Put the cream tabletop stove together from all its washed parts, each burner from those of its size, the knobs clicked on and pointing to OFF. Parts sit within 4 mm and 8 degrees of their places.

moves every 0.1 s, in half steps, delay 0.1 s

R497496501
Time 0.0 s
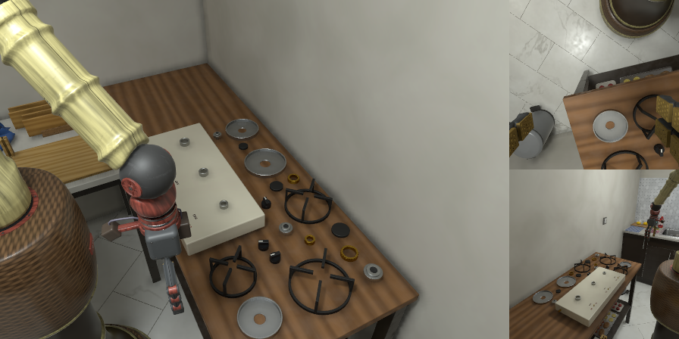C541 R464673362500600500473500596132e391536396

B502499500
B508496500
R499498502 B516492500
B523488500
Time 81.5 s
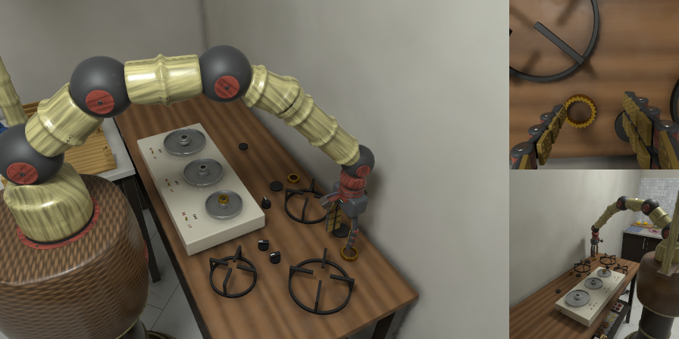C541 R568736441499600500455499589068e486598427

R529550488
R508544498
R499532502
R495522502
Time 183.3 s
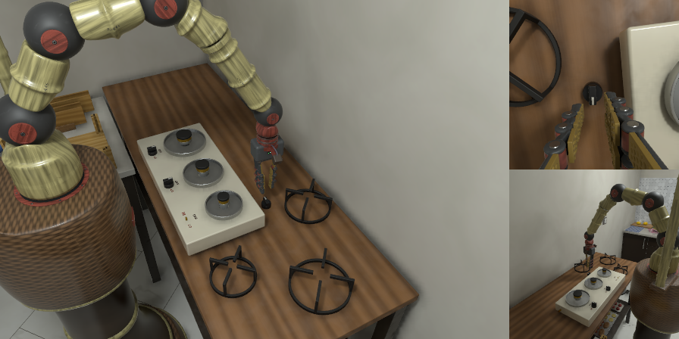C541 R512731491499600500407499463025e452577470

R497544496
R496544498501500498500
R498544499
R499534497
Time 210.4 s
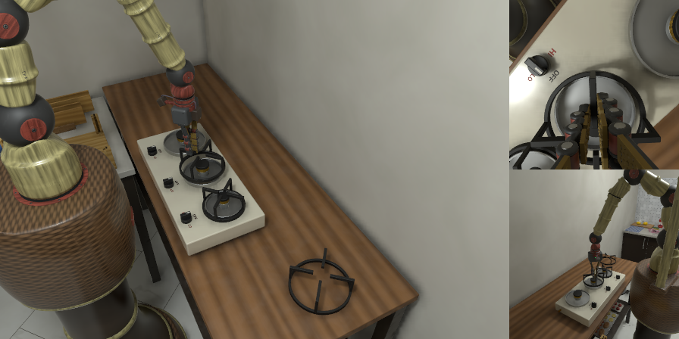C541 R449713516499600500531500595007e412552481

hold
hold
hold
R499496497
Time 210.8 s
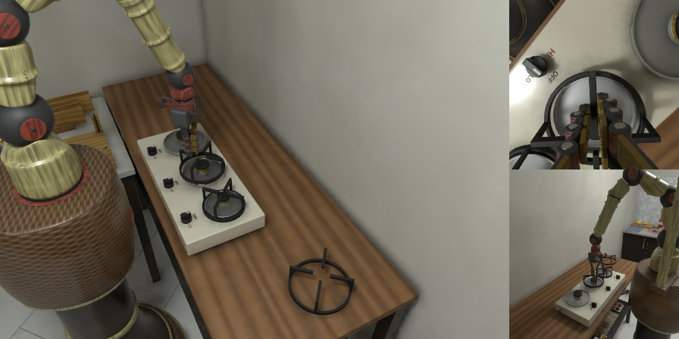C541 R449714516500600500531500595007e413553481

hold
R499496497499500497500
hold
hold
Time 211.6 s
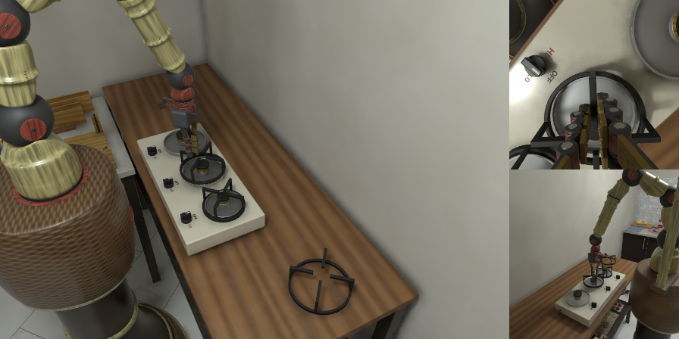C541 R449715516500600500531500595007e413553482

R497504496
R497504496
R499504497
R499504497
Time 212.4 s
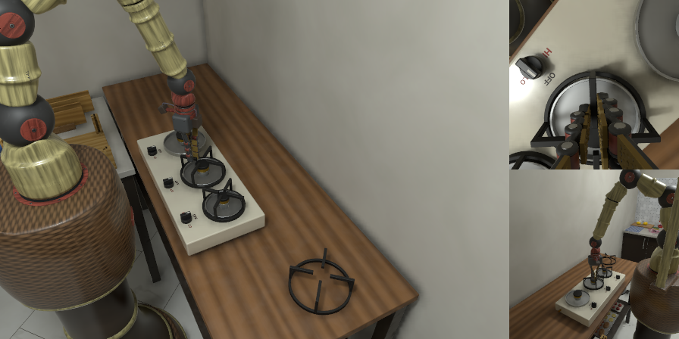C541 R449720516500600500531500595007e415556484

R499504497
R499506497
R499510497
R499496497
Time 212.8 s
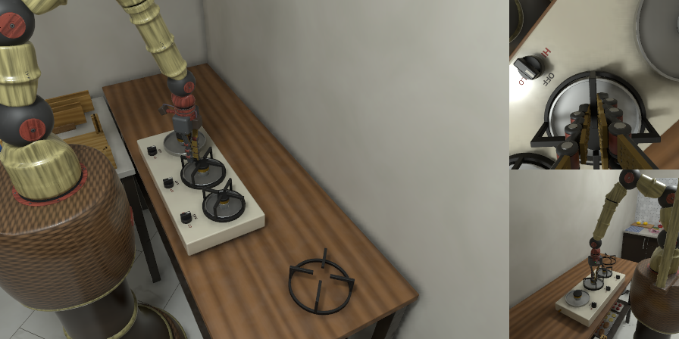C541 R449720516500600500531500595007e416557484

hold
hold
hold
hold
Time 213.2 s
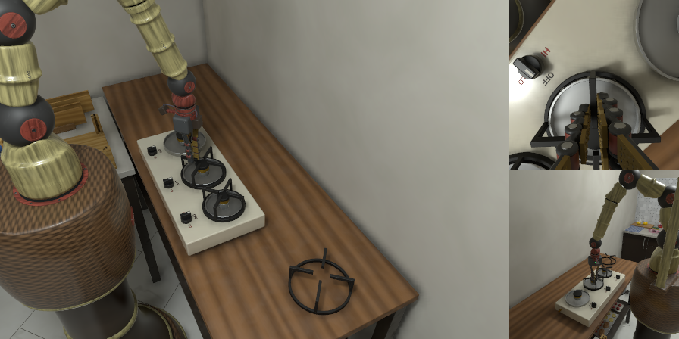C541 R449720516500600500531500595007e416557484

hold
R497498496500500500513
hold
hold
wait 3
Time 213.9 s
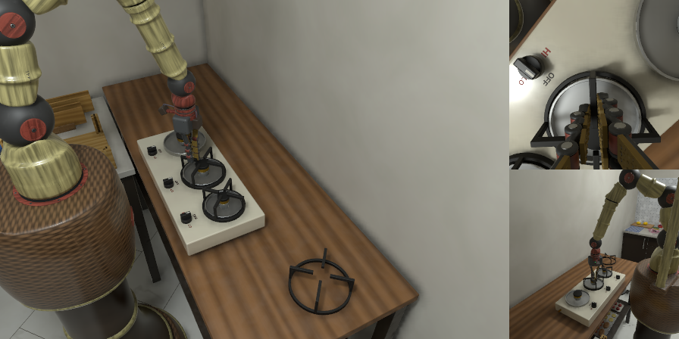C541 R449721516500600500531500595009e416557484

hold
hold
R499488497
R499468497
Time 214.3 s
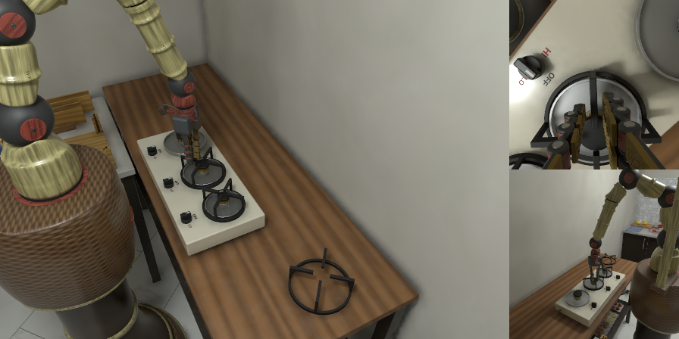C541 R449721516500600500531500595021e416557484

R505452491
R519444474
R535448451
R557462433500498500500
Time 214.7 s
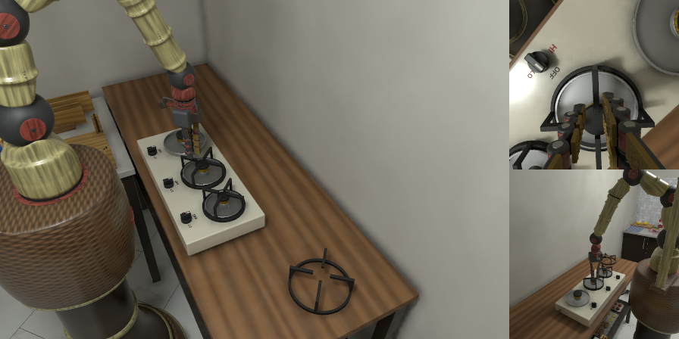C541 R451712514500600500531500595021e413551479

R569482419
R573494414
R571502414
R571508415498498499500
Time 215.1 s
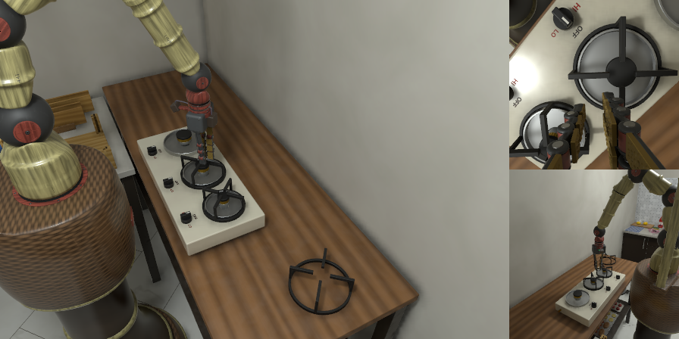C541 R465707498499600501531499595021e417549469

R571510415
R571512414498498499500
R571514414
R571514414499498497500
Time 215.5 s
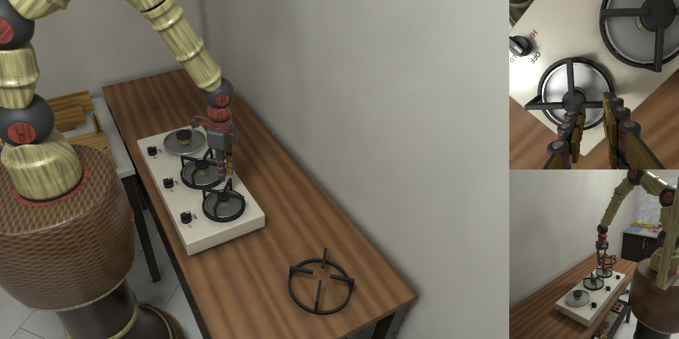C541 R481710480499600501529500596021e427552461

R573512414
R571512414
R571514414498498499500
R573514414
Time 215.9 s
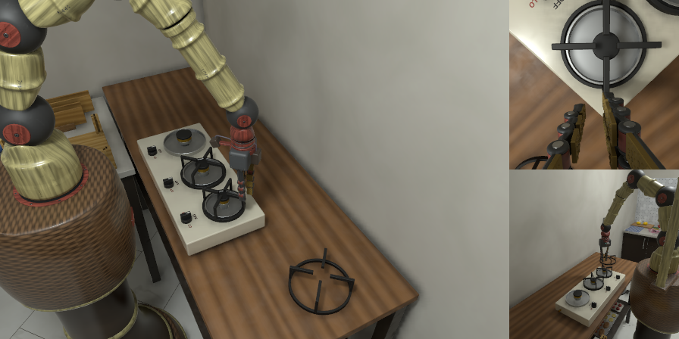C541 R497713461499600501529499596021e437558451

R572514416
R572514416497498496500
R571516415
R570518417498498499500
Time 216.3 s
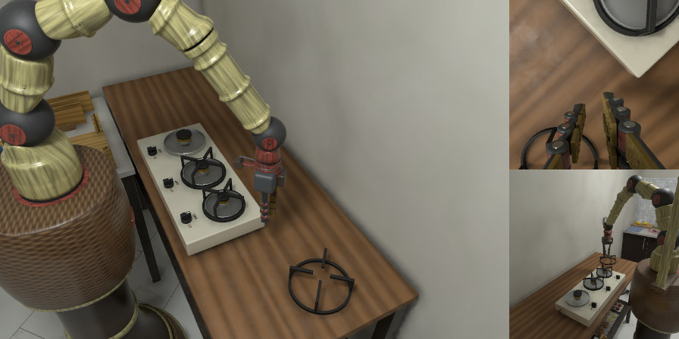C541 R513716443499600501527499596021e447565442

R571520418
R570526420499498497500
R566532424
R557542433
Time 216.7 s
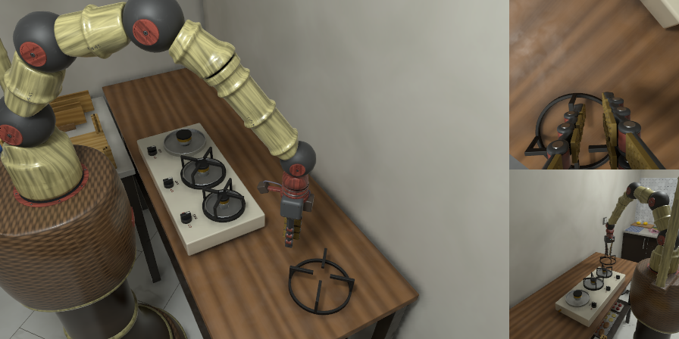C541 R529721425499600501526499597021e456576432

R543550450
R520552475
R506546494
R498536504
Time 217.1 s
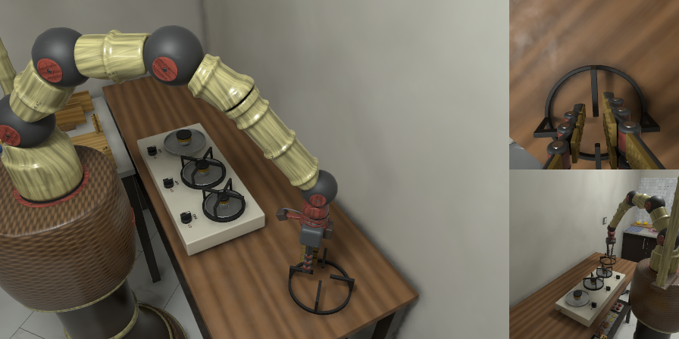C541 R538732413499600501526499597021e464589425

R495524504
hold
R497500501
hold
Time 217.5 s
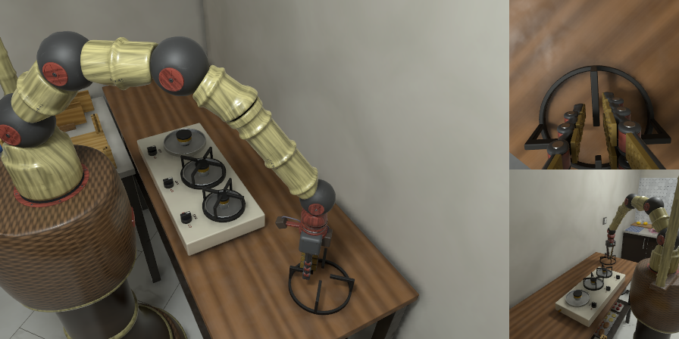C541 R539738413500600500526500597021e466593425

hold
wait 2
R497494505
hold
R497494505
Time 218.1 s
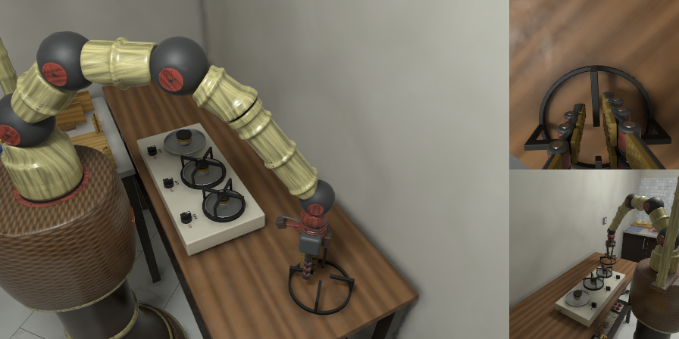C541 R538738414500600500526500597021e465593426

R496496503
hold
hold
R497496501500500500479
hold
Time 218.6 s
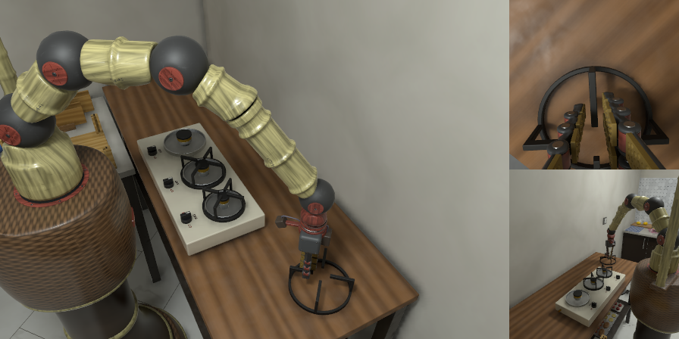C541 R538738414500600500526500597021e465592426

hold
hold
hold
hold
hold
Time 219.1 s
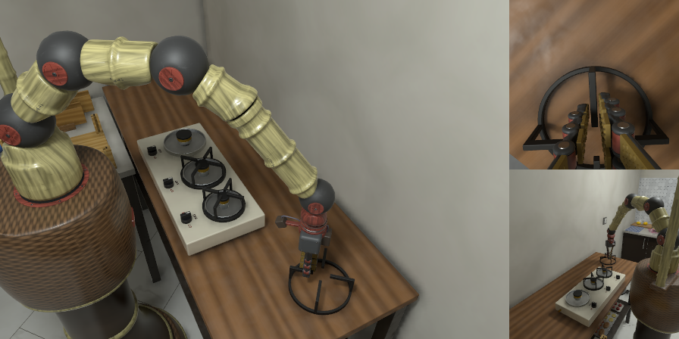C541 R538738414500600500526500597008e465592426

hold
hold
hold
R497486501
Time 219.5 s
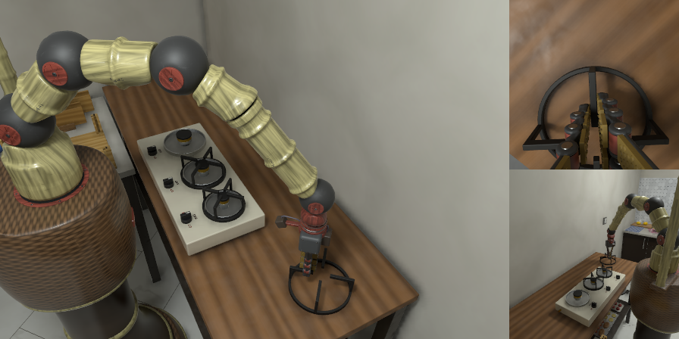C541 R538738414500600500525500597008e465592426

R497466501
R498438504
R493404510
R482390520
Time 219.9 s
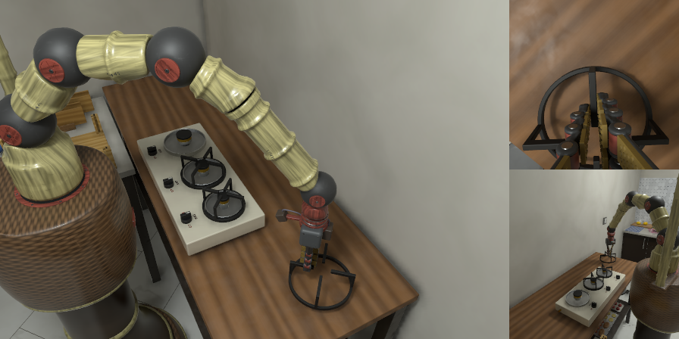C541 R538730414500600501526500597007e464588426

R474390531
R462404545
R453416561
R444434574
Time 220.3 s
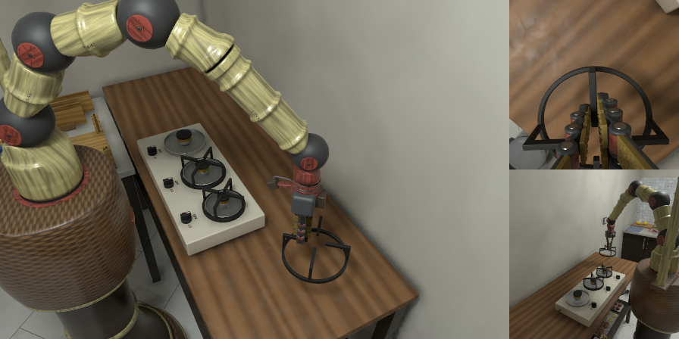C541 R532709422500600500526500597007e454571431

R438450582
R433464587
R432476588500502500500
R431486590
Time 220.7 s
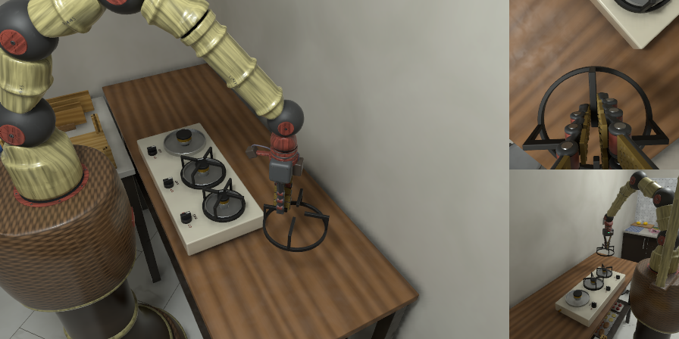C541 R519700440500600500526500597007e443559439

R428492591
R429492589
R430492587502502501500
R430494587
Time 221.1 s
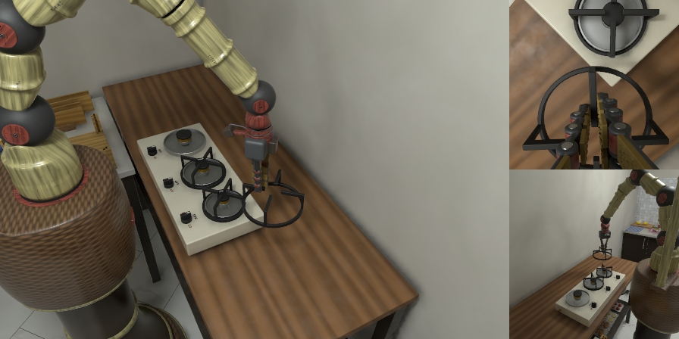C541 R504699459500600500527500596007e434552449

R429494589
R429492589
R430492587500502500500
R430494587
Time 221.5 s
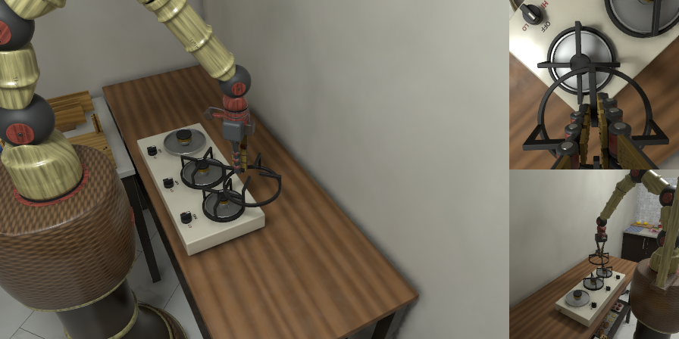C541 R489698478500600500528500596007e425549457

R433494587
R431494586
R431492586503502499500
R431492586
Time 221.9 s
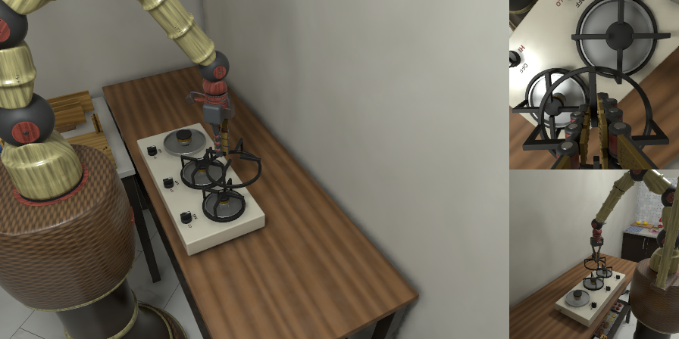C541 R474698498500600499529501596007e417546466

R431492586
R431494586
R430494587
R432494588502502501500
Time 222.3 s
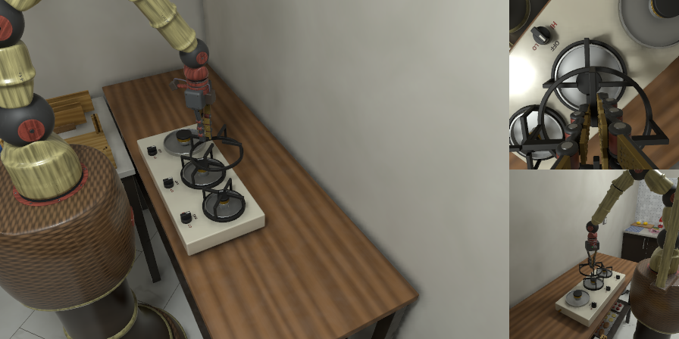C541 R460697517500600500530500596007e410546474

R431494586
R431494586
R432494588
R432500588
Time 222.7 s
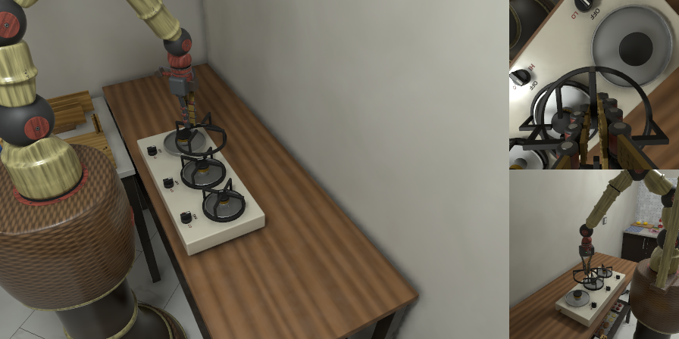C541 R445697536500600500530500595007e404546482

R431506586
R436514581500502500500
R442526573
R457540554
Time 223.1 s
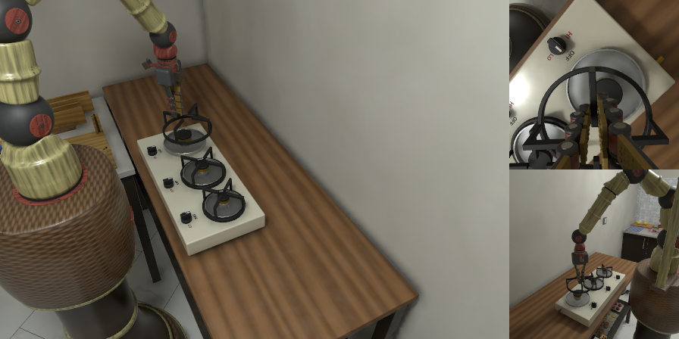C541 R431700554500600499531501595007e399550493

R476552528503500499500
R492552507
R496540498
R499522497
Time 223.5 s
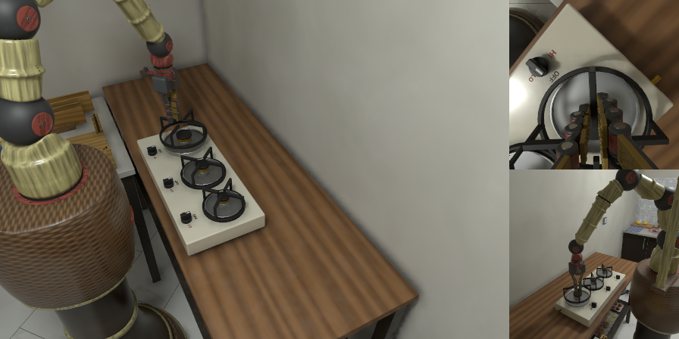C541 R427712561499600500531500595007e399557502

hold
R498498499
hold
hold
